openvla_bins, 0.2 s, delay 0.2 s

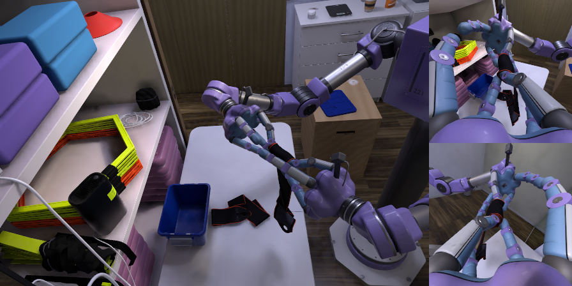R 156 23 812, 55 67 -50, -70 69 15, 0, tips 0 -11 182, 115 0 177, 1 9 183, -122 0 175. L 200 69 760, -50 -39 78, 52 -85 -9, 0, tips 0 11 182, 116 0 177, 1 -8 183, -116 0 177. Camera 1140, -15 -71 -69

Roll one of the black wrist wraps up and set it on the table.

132 127 131 164 172 89 0 128 128 128 128 128 128 128 128 128 128 128 128 133 127 130 164 156 78 0 128 128 128 128 128 128 128 128 128 128 128 128
